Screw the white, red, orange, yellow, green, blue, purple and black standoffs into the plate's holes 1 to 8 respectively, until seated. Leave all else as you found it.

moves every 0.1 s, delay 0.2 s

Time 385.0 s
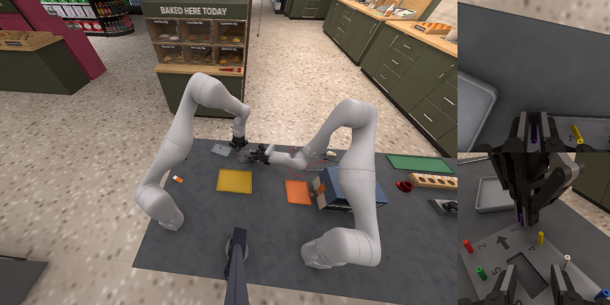C552 R537702403429550550557500582034e609584358 L516702414500600500599500511011e483568366

L505502484499498501500
L508501495499498501500
L506500511500498500500
L499500519500498500500
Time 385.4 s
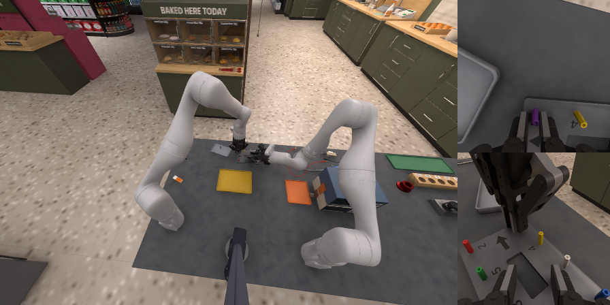C552 R537702403429550549557500582034e609584358 L517702409500600500599500514011e484567364

L495500515500498499500
L491500503500498499500
L495500488500498500500
L501500481501498500500
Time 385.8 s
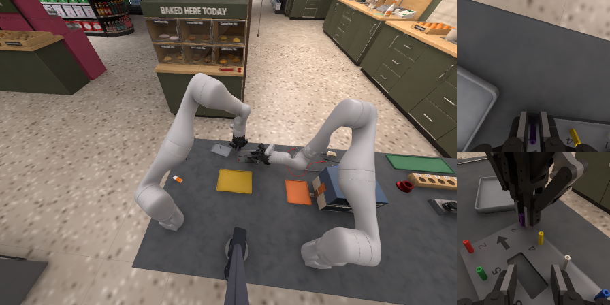C552 R537702403429550550557500582034e609584358 L516702414500600500598500517011e484569366

L506501486500498501500
L508501497500498501500
L505500511500498500500
L498500518500498500500
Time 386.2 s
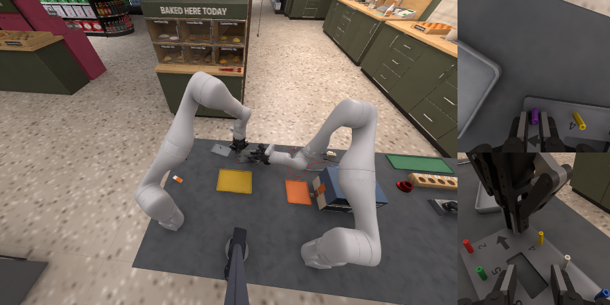C552 R537702403429550549557500582034e609584358 L517702409500600500598500521011e484567363

L493500515500498500500
L491500502500498499500
L495501488500498499500
L502500481500498500500
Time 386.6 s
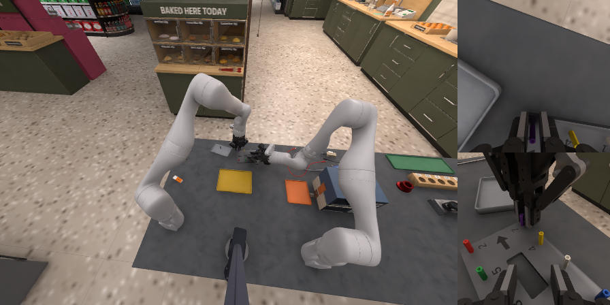C552 R537702403429550550557500582034e609584358 L516702414500600500597500524011e484569366

L507502484499498501500
L509501497500498501500
L504500512500498500500
L497500518500498500500
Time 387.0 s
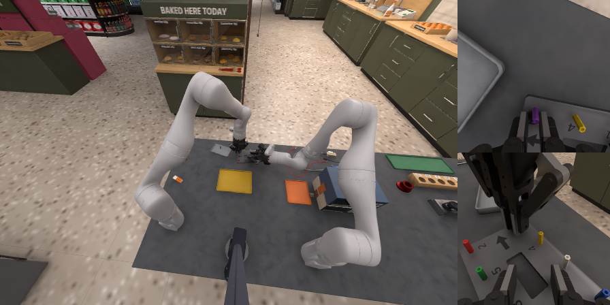C552 R537702403429550549557500582034e609584358 L517702409500600500596500527011e485567363

L492500515500498500500
L491500501500498500500
L496500488500498500500
L503500481500498500500
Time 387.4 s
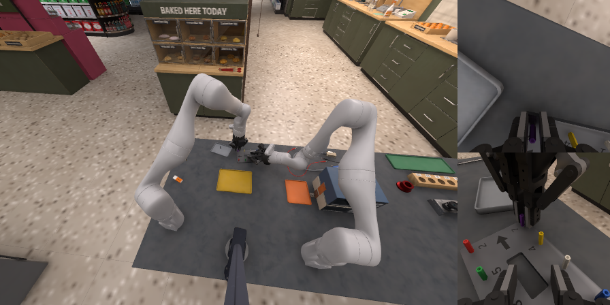C552 R537702403429550550557500582034e609584358 L515702414500600500595500530012e485568365

L507501486500498500500
L508501498500498500500
L503500512500498500500
L496500517499498501500
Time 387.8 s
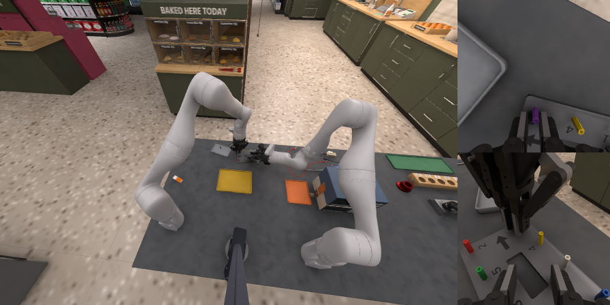C552 R537702403429550549557500582034e609584358 L517702409500600501594499533011e486567362

L492500514500498500500
L491500502500498499500
L497501487500498499500
L505500481500498500500
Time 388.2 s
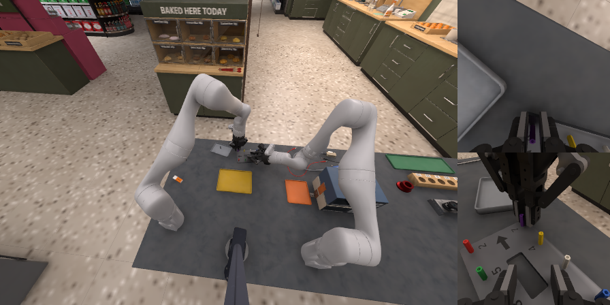C552 R537702403429550550557500582034e609584358 L515702414500600500593500536011e486569365

L508501486500498501500
L508501499500498501500
L502501512500498500500
L495500517500498500500
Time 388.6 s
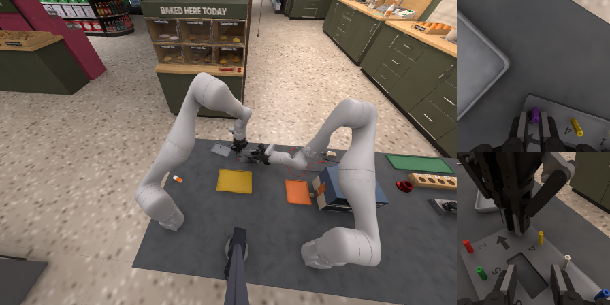C552 R537702403429550550557500582034e609584358 L518702409500600500592500539011e486567362

L491500513500498500500
L491500501500498500500
L497500488500498500500
L506500481500498500500
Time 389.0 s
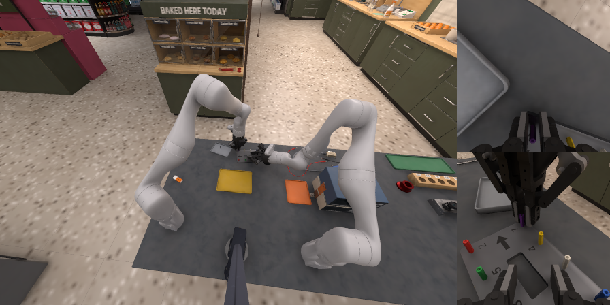C552 R537702403429550550557500582034e609584358 L515702414500600500591500542011e486569364

L510501486499498500500
L509501498499498500500
L502500512500498500500
L493501517500498500500
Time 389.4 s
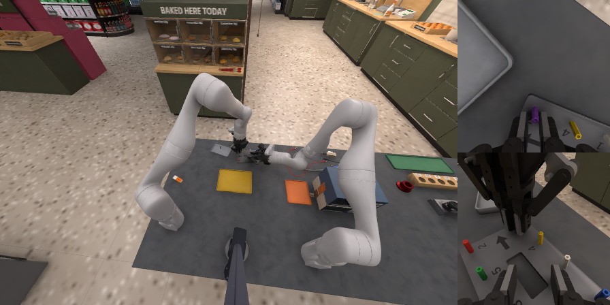C552 R537702403429550549557500582034e609584358 L518702409500600500589500545011e487567361

L490500513500498500500
L491500501500498500500
L499500487500498500500
L507500483501498500500
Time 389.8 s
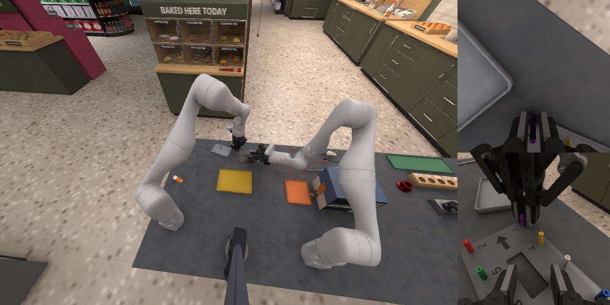C552 R537702403429550550557500582034e609584358 L515702414500600500588500548011e487569364

L510501487500498500500
L509501500499498500500
L500500514500498500500
L492500517500498500500
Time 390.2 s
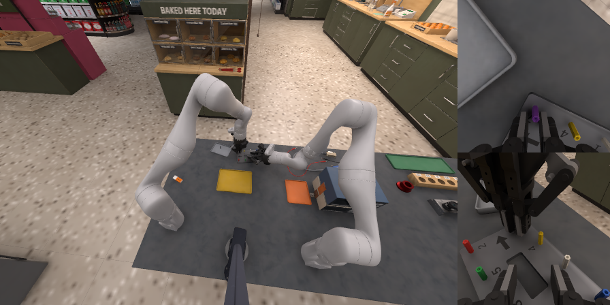C552 R537702403429550549557500582034e609584358 L518702409500600500586499551011e488567360

L489500512500498500500
L491500500500498500500
L501500488500498500500
L509500485500498500500
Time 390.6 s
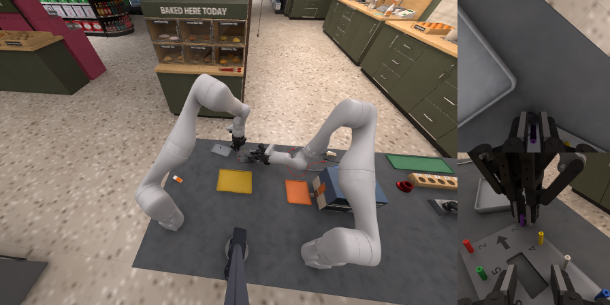C552 R537702403429550550557500582034e609584358 L515702414500600500585500553011e487569363

L508501487
hold
hold
hold
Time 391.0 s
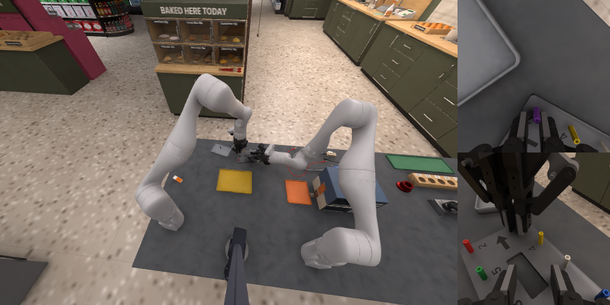C552 R537702403429550550557500582034e609584358 L518702409500600500583500555011e489567360

hold
L503500502
L506500505
L500500511
L491501516
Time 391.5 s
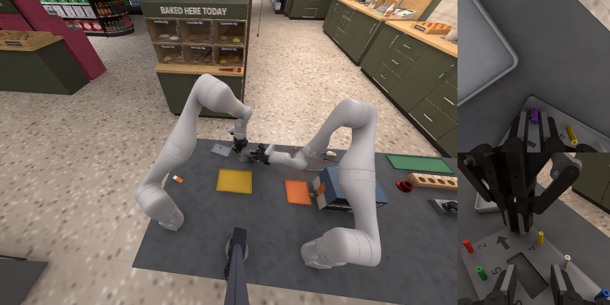C552 R537702403429550550557500582034e609584358 L518702410500600500583500555011e489568361

L488500513
L491500500
L502500488
L510500484
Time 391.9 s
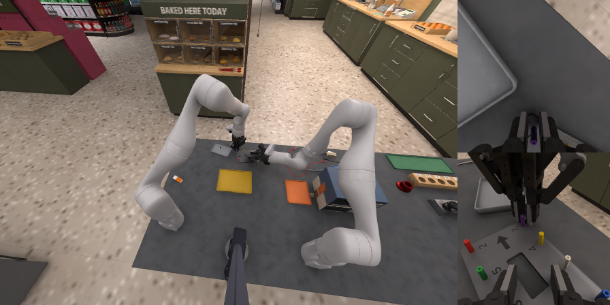C552 R537702403429550550557500582034e609584358 L515702414500600500583500555011e487569364

L509500487
L503500496
hold
hold
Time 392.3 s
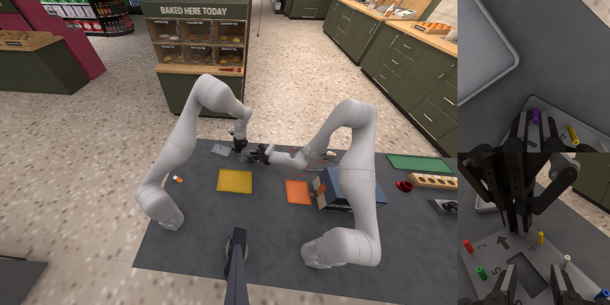C552 R537702403429550550557500582034e609584358 L517702410500600500583500555011e489568361

L500500501500491500500
L499499503500482500500
L498499504500478500500e503501498
L498499504500476500500
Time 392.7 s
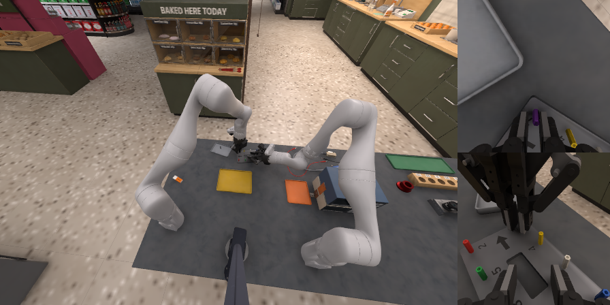C552 R537702403429550550557500582034e609584358 L517701410500600500578500563011e489568360

L498500504500477500500
L499499503500480500489
L499500502500489500500
L500500501500497500500
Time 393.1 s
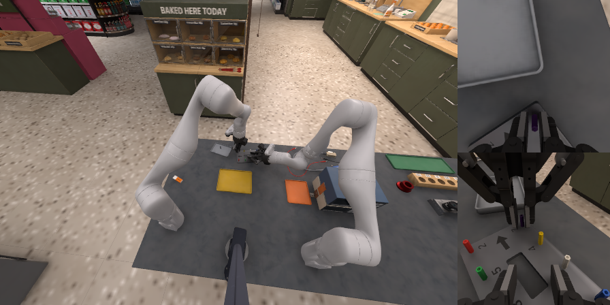C552 R537702403429550550557500582034e609584358 L516701412500600500551500586011e491568359

hold
hold
hold
L500500500500510500500
L500500500500520500500
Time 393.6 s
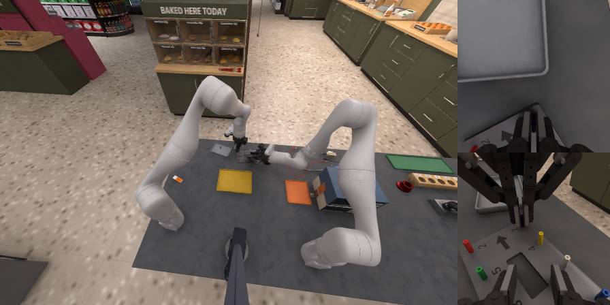C552 R537702403429550550557500582034e609584358 L516701412500600500546500589004e492569359

L500500500500523500500
L500500500500524500500
L500500500500524500500
L500500500500522500500
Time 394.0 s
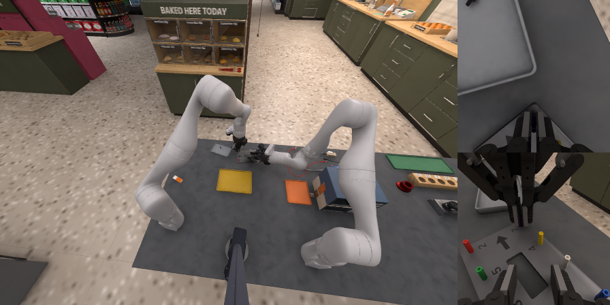C552 R537702403429550550557500582034e609584358 L516701412500600500566500576004e490568360

L500500500500513500500
hold
L500500499500501500500
hold
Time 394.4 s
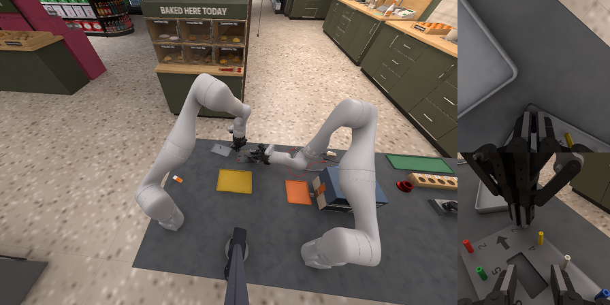C552 R537702403429550550557500582034e609584358 L516701412500600500585500553005e487568362

L500500500500500500510
L500500500500500500508
hold
L500500500
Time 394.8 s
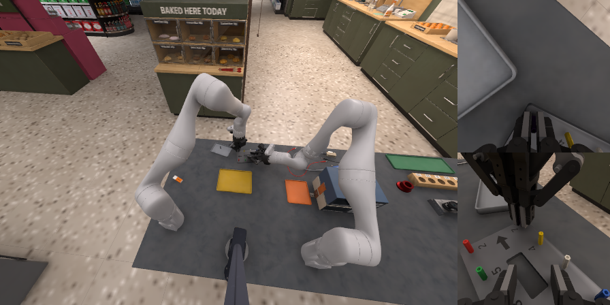C552 R537702403429550550557500582034e609584358 L516701412500600500585500552008e487568362

hold
R502510497 L500496500
R502507498 L500492500500500499500
R502500499e493492496 L499486500500499496500
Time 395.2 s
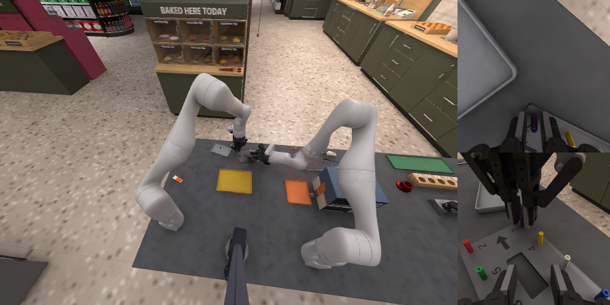C552 R537702403429550550557500582034e609584358 L516701412500600500585500552014e487568362

R502492499 L496484499501498493500
R504482499499499498500 L493483500502498487500
R506475499500498499482 L491486497502498483500
R514478495499497499500 L488488499504497482500
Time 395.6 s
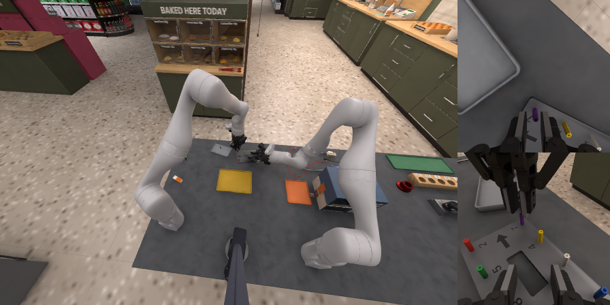C552 R538701402430553549557500582034e608582356 L516696412506600501584495553014e482563361

R519483491499495499500 L489489498505498482500
R522485492500493499500 L487491499507499484500
R523489490499493499500 L486492500510500487500
R525492490499493499500 L487494500511501492500
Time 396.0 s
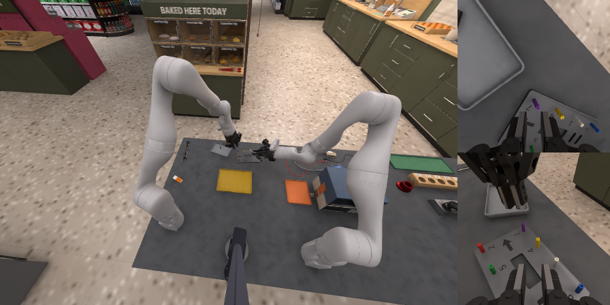C552 R543691400429554545554500584016e614572348 L511690411530595507578471555014e460554363

R526494489499492499500 L486496502513501496500
R528497488499492499500 L487499503514502500500
R527498489499492499500 L486502503515502503500
R521500491499493500500 L487503503516501507500
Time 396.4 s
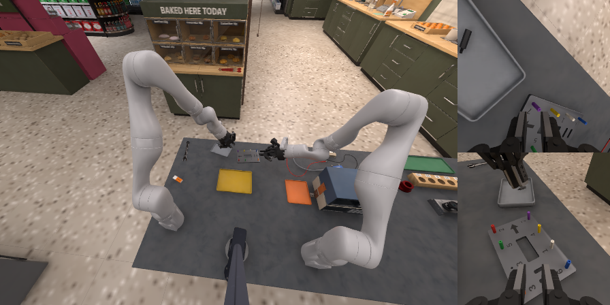C552 R554687396426556537544499590016e622568343 L506688411542588523574452547014e440551365

R514501494500495500500 L487505504516501510500
R507502496 L488505505516502513500
L487507505516501515500
L489506505515500517500
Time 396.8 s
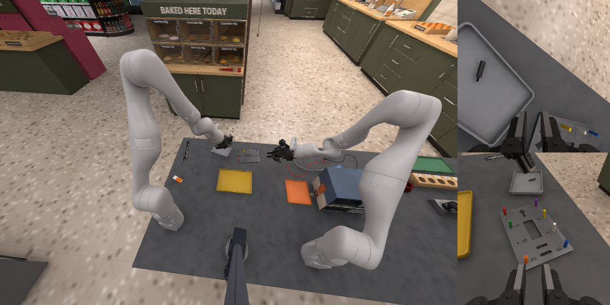C552 R563687392423557530536499593016e627568340 L500689413534584542580450533014e441551364

L488508505514499518500
L488508505515499519500
L487510505515498521500
L488510506514498522500
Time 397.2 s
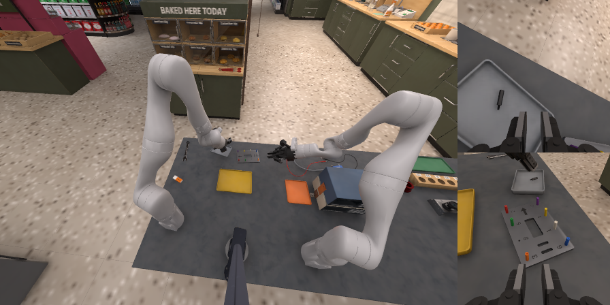C552 R564687391423557529535499594016e628568340 L494692415516579560591465523014e464552359

L488509506513498522500
L491506504511498517500
L495504502507498512500
L498503501504499506500
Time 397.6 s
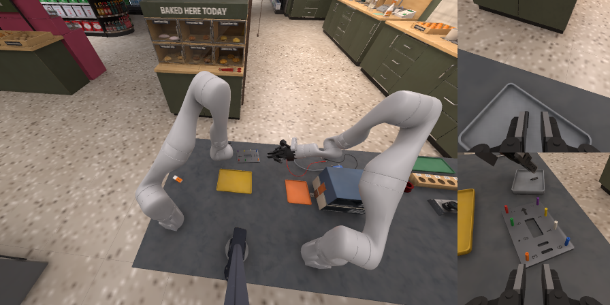C552 R564687391423557529535500594016e628568341 L488695418491566575598491520014e491564353

hold
L500501500
hold
L500501500
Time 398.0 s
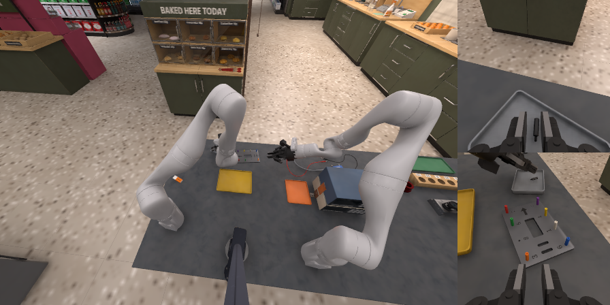C552 R564687391423557529535499594016e628568340 L487697418484559579598500520014e501571351

L501504501500502501500
L502508501500505501500
L501509501500505500500
L500510500499504500500
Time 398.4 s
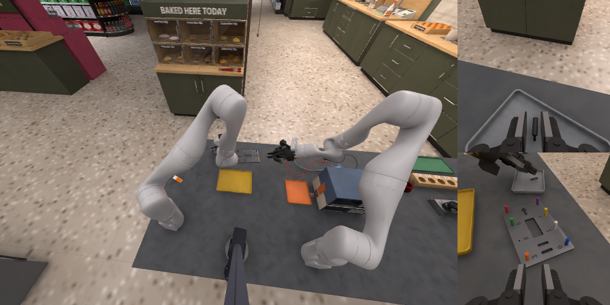C552 R564687391423557529535499594016e628568340 L487698419485559579598501518014e501571351

L500508500
L500505500500501499500
hold
hold
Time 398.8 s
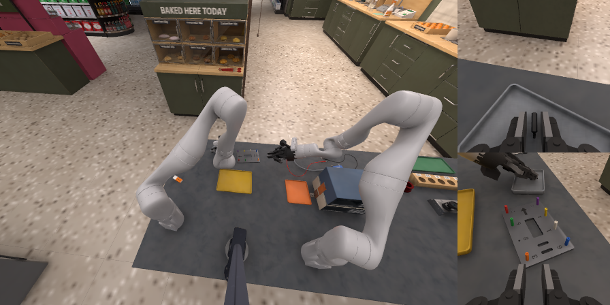C552 R564687391423557529535499594016e627568340 L487701419489560579599500513014e502575355

hold
L500500500500500500486
hold
hold
hold
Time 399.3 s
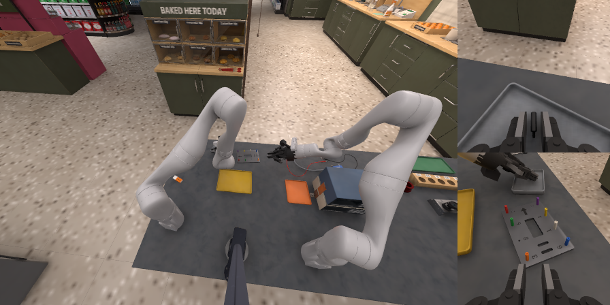C552 R564687391423557529535499594016e628568340 L487702419490560580599500513014e502576356

hold
hold
L500497500500500500509
L500493500
L502488499500501500500
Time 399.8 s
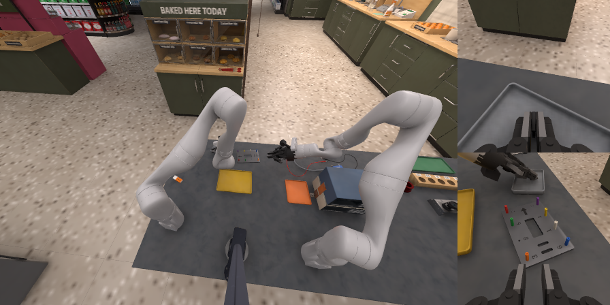C552 R564687391423557529535499594016e628568341 L487702419490560580599500513005e502576356

L503486499499503499500
L507487498498507498500
L508490497497510497500
L511493496497513497500
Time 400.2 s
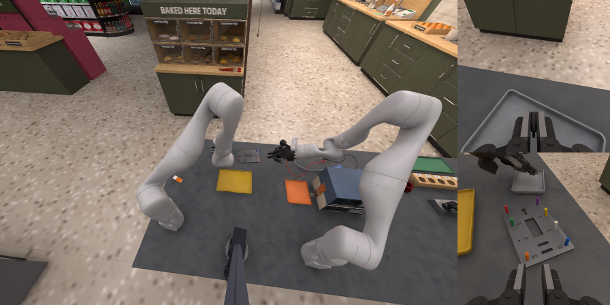C552 R564687391423557529535499594016e628568340 L488697419493560579600499510006e499571353

L512494496497514496500
L513494496498515496500
L512494496499515496500
L512494495499515496500
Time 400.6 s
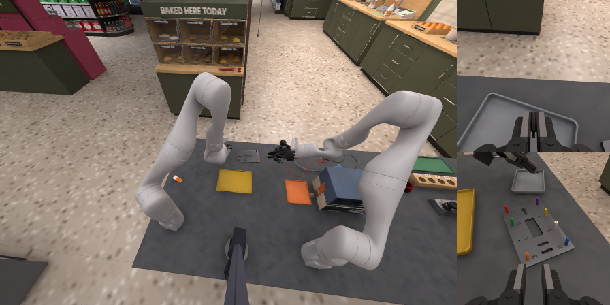C552 R564687391423557529535499594016e628568341 L493693417511564576599494491006e488564357

L513494495499515496500
L513494495500516496500
L513494495501516496500
L514493495502517496500
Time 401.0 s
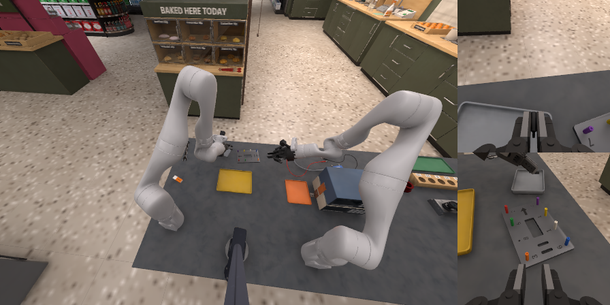C552 R564687391423557529535499594016e628568340 L499691415530563571594490469006e477562363

L514493495503517497500
L514494495503518497500
L514494494504518497500
L514493494505518497500
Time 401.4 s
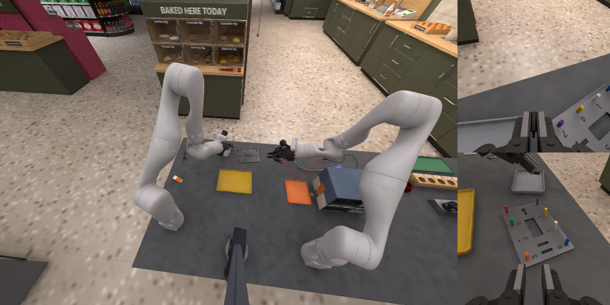C552 R564687391423557529535499594016e628568340 L505687412552559562581487443006e464562371

L515494494505518498500
L514494494505519498500
L514494494505519498500
L514494494504519498500
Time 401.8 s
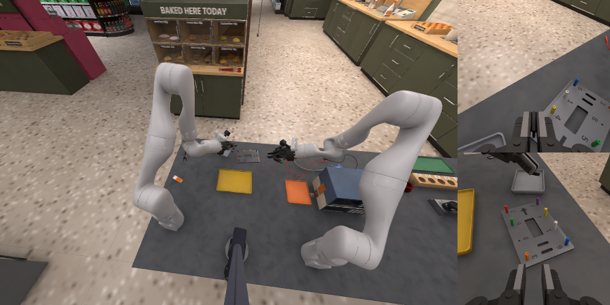C552 R564687391423557529535499594016e628568340 L511685409567554551565490425006e457563375

L515494494504519498500
L513495494504518498500
R500499500 L512495494503518497500
R496493500501499498500 L512495494503518496500
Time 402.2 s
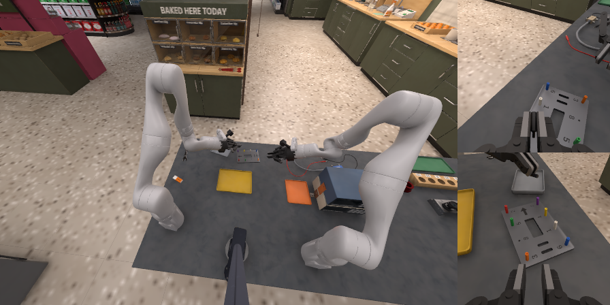C552 R564687391423557529535499594016e628568340 L517682406581549534541495409006e448564378

R490485501503498497500 L513495494503518496500
R478478504506495498500 L513495494502518495500e500512510
R468478507507493502500 L513495494501519494500e503516513
R462484510504491511500 L514496492501519492500e500522517
